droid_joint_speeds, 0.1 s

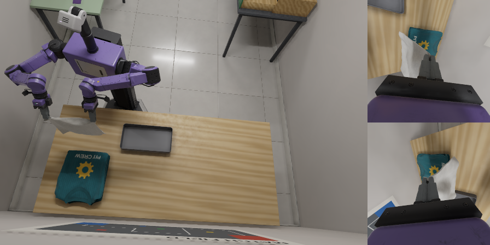R joints 85 35 125 112 -67 -128 9, 521 -91 1240, 55 13 -82, -80 -19 -57, 4. L joints 154 44 58 125 -53 -93 23, 459 163 1239, 55 13 -82, 80 19 57, 4. Torso joints 823. Base. Camera 827 690 2479, -38 -1 -92, -27 96 10

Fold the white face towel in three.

[0.00, 0.00, 0.00, 0.00, 0.00, 0.00, 0.00, 1.00, 0.00, 0.00, 0.00, 0.00, 0.00, 0.00, 0.00, 1.00, 0.000, 0.000, 0.000, 0.00]
